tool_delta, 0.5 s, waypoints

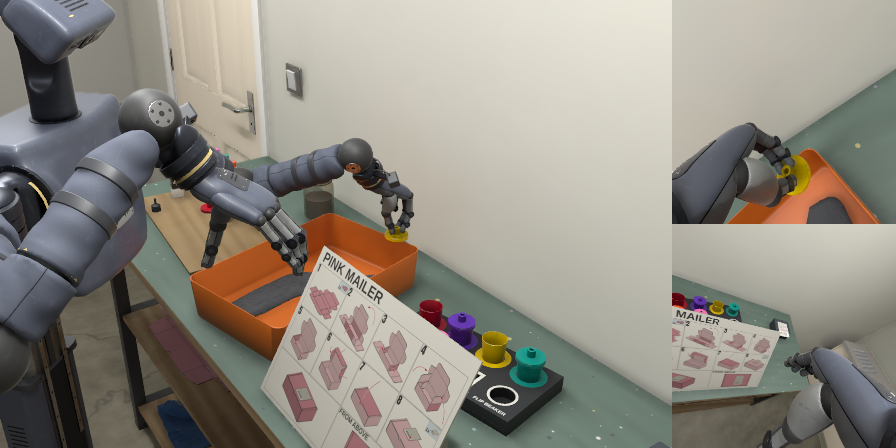R -116 462 835, 0 100 0, 100 0 -1, 96, tips 15 -12 123, 21 106 124, 4 106 125, -13 107 122, -28 104 102. L 123 749 1490, -1 100 0, -81 0 -59, 7, tips 16 -36 124, 24 -59 125, 6 -57 125, -10 -43 56, -22 -42 51. Base. Camera 1783, -1 44 90, 100 2 0

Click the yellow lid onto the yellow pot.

R500500500500500500500 L701506500501501551493t498488496i498507498m500506498r500500500l500500500 B500500500
